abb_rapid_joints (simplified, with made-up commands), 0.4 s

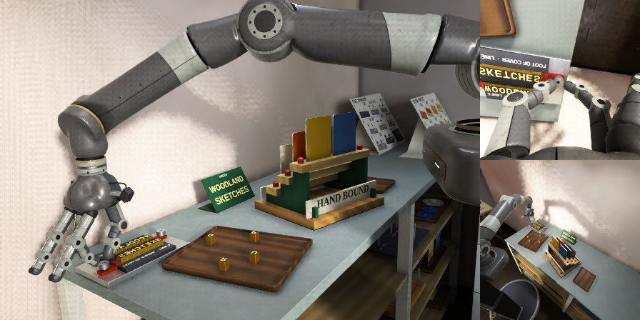R joints -1 72 10 47 -29 72 -85, 803 75 940, 1 2 -100, 28 96 2, 13, tips 0 -19 176, 30 125 157, 0 17 178, -30 125 157. Torso joints 901. Base. Camera 293 763 1297, 27 -94 -21, -96 -26 -5
MoveAbsJ [-1.4,72.0,9.7,47.0,-29.1,71.8,-84.8], v10, fine, tool0;
g_MoveTo 13.0;
Set_thumb [0.0,-19.1,175.6];
Set_index [30.3,124.9,156.7];
Set_middle [0.0,17.3,178.1];
Set_ring [-30.3,125.0,156.7];
Set_torso [900.9];
Set_base [0.0,0.0,0.0];

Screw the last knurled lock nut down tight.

MoveAbsJ [4.3,74.3,24.7,46.1,-46.4,75.5,-127.3], v150, fine, tool0;
g_MoveTo 13.2;
Set_thumb [0.0,-19.0,175.7];
Set_index [30.3,125.7,156.6];
Set_middle [0.0,17.6,178.1];
Set_ring [-30.3,125.6,156.3];
